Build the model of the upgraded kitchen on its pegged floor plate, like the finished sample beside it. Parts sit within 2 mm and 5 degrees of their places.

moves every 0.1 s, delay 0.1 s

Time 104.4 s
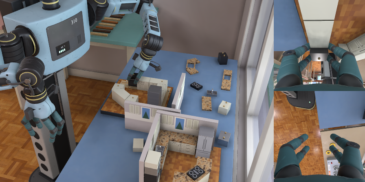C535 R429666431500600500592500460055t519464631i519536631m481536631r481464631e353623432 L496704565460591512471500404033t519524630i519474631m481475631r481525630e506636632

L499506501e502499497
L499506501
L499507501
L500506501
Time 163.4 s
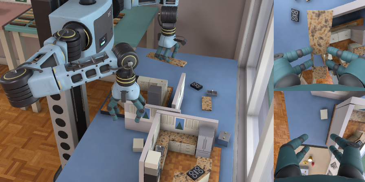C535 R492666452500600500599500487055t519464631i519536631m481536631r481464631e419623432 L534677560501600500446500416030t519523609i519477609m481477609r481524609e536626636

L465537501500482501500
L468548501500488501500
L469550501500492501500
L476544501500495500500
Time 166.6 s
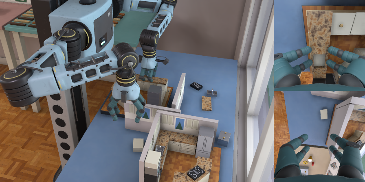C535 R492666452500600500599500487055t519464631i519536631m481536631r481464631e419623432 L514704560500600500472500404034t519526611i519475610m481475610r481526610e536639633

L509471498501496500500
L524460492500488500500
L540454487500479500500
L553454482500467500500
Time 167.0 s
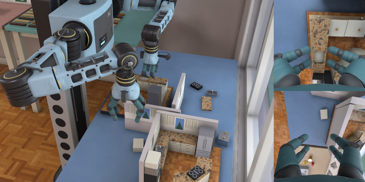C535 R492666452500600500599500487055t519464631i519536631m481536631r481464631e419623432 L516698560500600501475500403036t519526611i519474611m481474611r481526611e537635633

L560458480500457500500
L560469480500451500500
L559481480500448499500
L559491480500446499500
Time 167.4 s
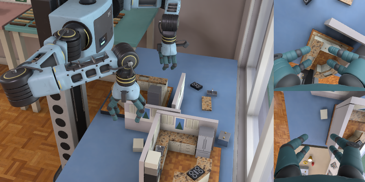C535 R492666452500600500599500487055t519464631i519536631m481536631r481464631e419623432 L536682553499600501521501402037t519526611i519473611m481473611r481526611e539629629

L559496480500445498500
L559500481500447498500
L557504482500450498500
L554517483500457498500
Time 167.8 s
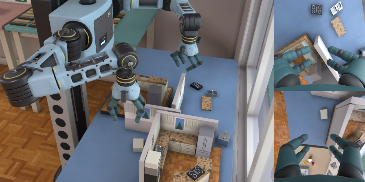C535 R492666452500600500599500487055t519464631i519536631m481536631r481464631e419623432 L556679545499600501575501434037t519526611i519473611m481473611r481526611e540628620

L550532484500464498500
L541550487500473498500
L532563490499482498500
L522570494499489498500
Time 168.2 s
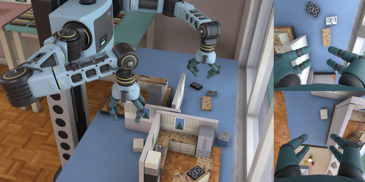C535 R492666452500600500599500487055t519464631i519536631m481536631r481464631e419623432 L573688539498600501596502473037t519526611i519473611m481473611r481526611e541632608

L516569497500493498500
L509558499500496498500
L505544500
L501526500
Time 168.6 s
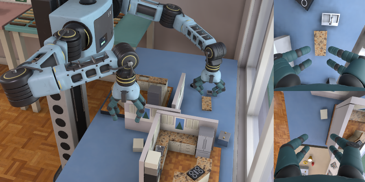C535 R492666452500600500599500487055t519464631i519536631m481536631r481464631e419623432 L580710537498600501599502484037t519526611i519473611m481473611r481526611e538641599

L500513501
hold
hold
hold
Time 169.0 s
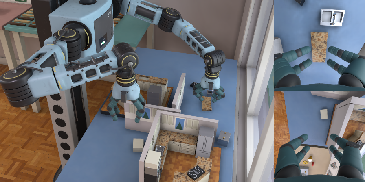C535 R492666452500600500599500487055t519464631i519536631m481536631r481464631e419623432 L581717537500600500599500484037t519526611i519473611m481473611r481526611e537644597

hold
hold
L499507501
L499515501
L499518501
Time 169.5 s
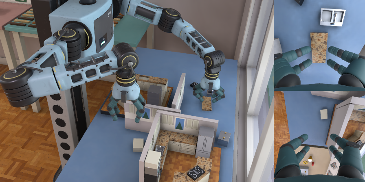C535 R492666452500600500599500487055t519464631i519536631m481536631r481464631e419623432 L581717537500600500599500484037t519526611i519473611m481473611r481526611e537644597

L500516501
L499510501
hold
hold
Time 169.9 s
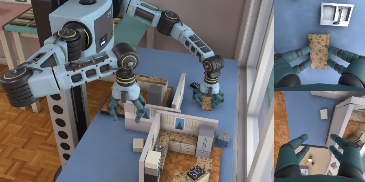C535 R492666452500600500599500487055t519464631i519536631m481536631r481464631e419623432 L581723537500600500599500484037t519526611i519473611m481474611r481526611e536647595

hold
hold
Lt500498499i500503499m500503499r500497499
Lt500497499i500505498m500505498r500495498
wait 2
Lt500497498i500504498m500504498r500496498
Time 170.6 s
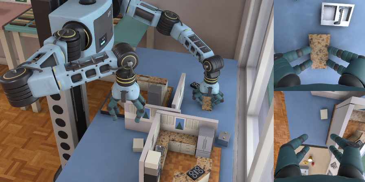C535 R492666452500600500599500487055t519464631i519536631m481536631r481464631e419623432 L581723537500600500599500484032t519525610i519476610m481476609r481524610e536647595

L500501502t500497497i500504497m500504497r500496497
Lt500495497i500507497m500507497r500494497
Li500507497r500493497
L500499502t500495498i500508497m500508497
L499490502t500494497i500509496m500509496r500492496
L498477502r500491496
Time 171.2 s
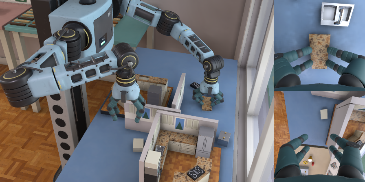C535 R492666452500600500599500487055t519464631i519536631m481536631r481464631e419623432 L581723537500600500599500484030t519523609i519477609m481477609r481523609e536647595

L495458502m500510495r500491495
L492442502
L488429502
L485424502
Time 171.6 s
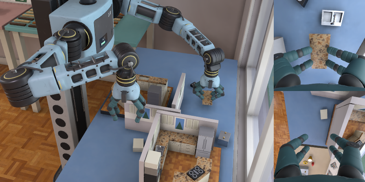C535 R492666452500600500599500487055t519464631i519536631m481536631r481464631e419623432 L580712537500600500599500484030t519523609i519477609m481477609r481523609e538642600

L477426503500501500500
L468433504500502501500
L458446505500503501500e503477519
L449459506501504501500e501482520
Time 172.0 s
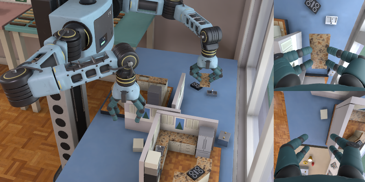C535 R492666452500600500599500487055t519464631i519536631m481536631r481464631e419623432 L573687537501600500599499483030t519523609i519477609m481477609r481523609e541632608

L438475506501505501500e500490519
L431488507501505501500e500495516
Re501501500 L429498507500505501500e499501513
L433506507500505502500
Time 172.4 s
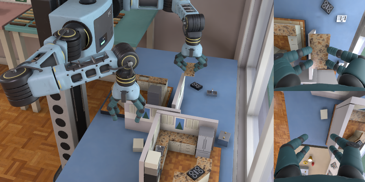C535 R492666452500600500599500487055t519464631i519536631m481536631r481464631e419623432 L554677539501600500598499478030t519523609i519477609m481477609r481523609e541627615

L440519507500504502500
L447534505
L459547501501502501500
L470552497
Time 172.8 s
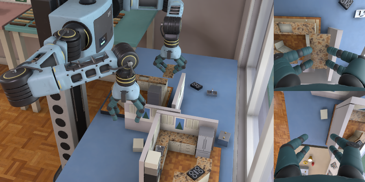C535 R492666452500600500599500487055t519464631i519536631m481536631r481464631e419623432 L534682541501600500597499474030t519523609i519477609m481477609r481523609e541630617

L482548495500501501500
L490539496
L495524498
hold
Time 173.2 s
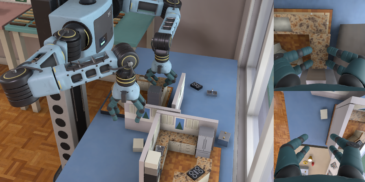C535 R492666452500600500599500487055t519464631i519536631m481536631r481464631e419623432 L526697539500600501596500473030t519523609i519477609m481477609r481523609e540638614

hold
hold
Li500510494
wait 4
L498500499
L497500497
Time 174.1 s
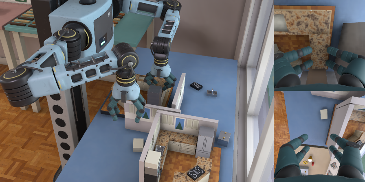C535 R492666452500600500599500487055t519464631i519536631m481536631r481464631e419623432 L526701539500600500596500473030t519523609i519477609m481477609r481523609e540639614

L497502497499500501500
L498503499
L499503501
L499502502
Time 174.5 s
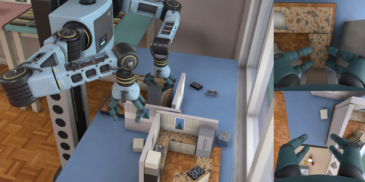C535 R492666452500600500599500487055t519464631i519536631m481536631r481464631e419623432 L525702538499600500596501473030t519523609i519477609m481477609r481523609e539640613

L499502502
L499503501
L499504501
L500505501
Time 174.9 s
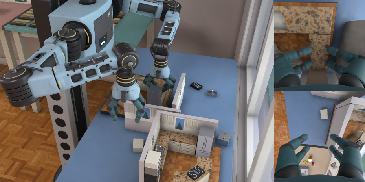C535 R492666452500600500599500487055t519464631i519536631m481536631r481464631e419623432 L525703538499600500596501473030t519523609i519477609m481477609r481523609e539640613

hold
L500502501
hold
hold
R516500506501505500500t500497500i500504500m500503500r500497500 L500500501t500497499i500505498m500505497r500495498
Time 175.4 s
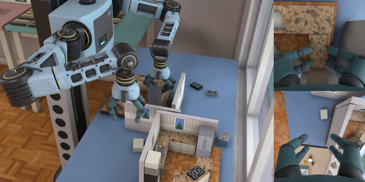C535 R492666452500600500599500487055t519464631i519536631m481536631r481464631e419623432 L525704538499600500596501473030t519523609i519477609m481477609r481523609e539641613

R534500510503512499500 Lt500499500i500500501m500500501r500500501
R555500515505522499500 L500499501t500502500i500498500m500498500r500502500
R568500519507531497500 L500498501t500503502i500497502m500497502r500503502
R575500522508541495500e567507499 Li500497502m500496502
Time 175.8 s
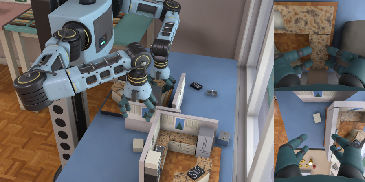C535 R501666454500600503597500476061t519461631i519539631m481538631r481461631e429624430 L525704538499600500596501473030t519523609i519477609m481477609r481523609e539641613

R577500523509548493500e562504504 L499495502
R577500523509553491500 L499485503i500498501
R577500523508555489500 L500473506r500501500
R577500523507557488500 L502465512t500501500r500501500
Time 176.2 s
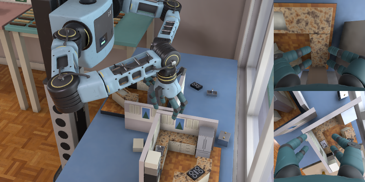C535 R530667462512599511566500425062t519461631i519539631m481539631r481461631e451626430 L525701538499600499596501473036t519526611i519474611m481473611r481526611e539640613

R577500524505557486500 L503463521
R578500524503556486500e557500526 L506467535
R578500525501553486500 L509473549501500500500
R574500524499546487500 L512477561
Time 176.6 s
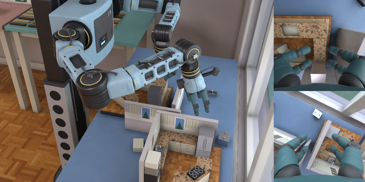C535 R557667469529596502507500400062t519461631i519539631m481539631r481461631e469628437 L527689546499600499596500473037t519527611i519473611m481473611r481527611e540634620

R568503523498538489500 L514478568
R553512518497527491500 L514478572
R539524513498517494500 L514478573501500500500
R526543508498510496500 L513478572
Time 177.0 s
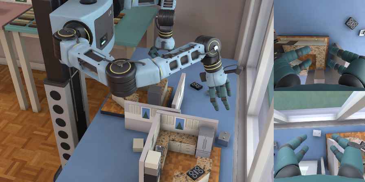C535 R577669475536593488468500405062t519461631i519539631m481539631r481461631e488628450 L531683565500600499596500473037t519527611i519473611m481473611r481527611e534630642

R517559504499506497500 L513478572
R511569502499504497500e507527515 L514478571
R507569501 L514478572
R503559501 L513479571
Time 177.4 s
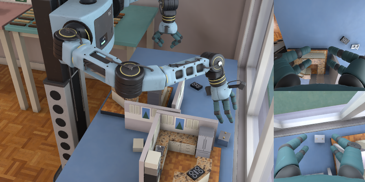C535 R586689477537591483459500409062t519461631i519539631m481539631r481461631e493635458 L537674592500600499596500473037t519527611i519473611m481473611r481527611e517626664

R500545500 L512479568
R499527500500500499500 L511482559
L509485547
L505491529
